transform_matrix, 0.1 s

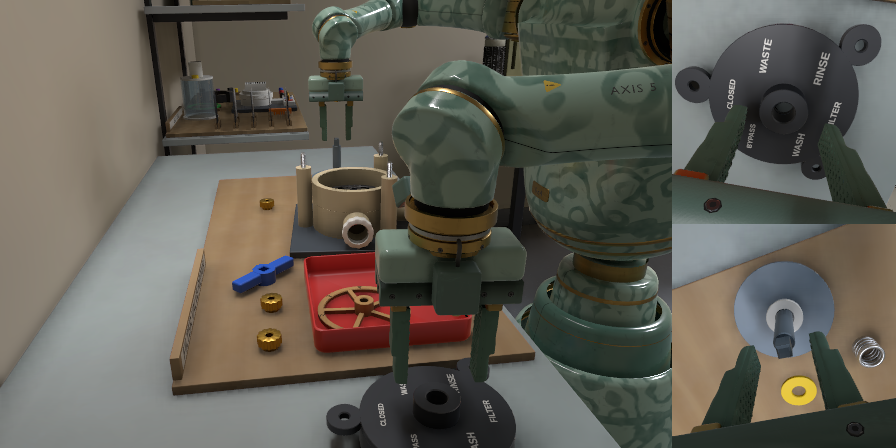R 484 -283 118, 0 0 -100, -100 9 0, 40. L 489 480 81, 0 -1 -100, -99 11 0, 57. Base. Camera 621 858 372, -11 -92 -37, -99 12 -2
right matrix: -0.094 -0.996 0.001 0.484 -0.996 0.094 -0.002 -0.283 0.002 -0.001 -1.000 0.118; gripper: 0.040
left matrix: -0.106 -0.994 0.001 0.489 -0.994 0.106 -0.007 0.480 0.007 -0.002 -1.000 0.081; gripper: 0.057
base: 0.000 0.000 0.000

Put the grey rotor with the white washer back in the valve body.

right matrix: -0.094 -0.996 0.002 0.484 -0.996 0.094 -0.001 -0.282 0.001 -0.002 -1.000 0.091
